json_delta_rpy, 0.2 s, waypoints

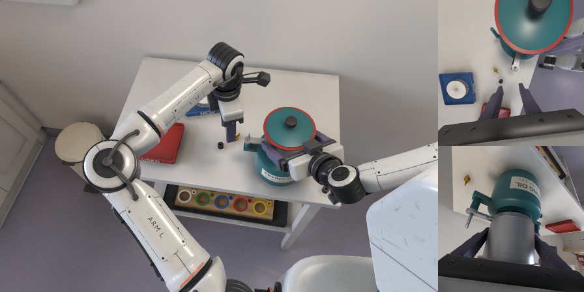R 492 127 162, 73 38 -57, -46 89 0, 114. L 498 286 176, 0 0 -100, -94 -33 1, 44. Base. Camera 49 233 890, 48 9 -87, 10 -99 -5

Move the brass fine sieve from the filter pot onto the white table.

{"right": {"position": {"x": 0.0, "y": 0.0, "z": 4.0}, "rotation": {"roll": 0.0, "pitch": 0.0, "yaw": -0.1}, "grip": 0.82}, "base": {"forward": -0.1, "left": 0.1, "turn_left": 0.0}}
